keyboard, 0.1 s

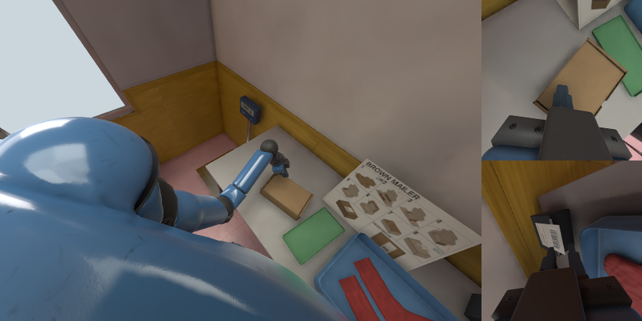R 849 751 -215, 60 67 44, -54 74 -39, 26. L 231 723 413, 49 86 -9, -18 0 -98, 0. Base. Camera 857, 0 82 57, 100 0 0

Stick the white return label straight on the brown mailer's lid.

R> d7 f5 w4
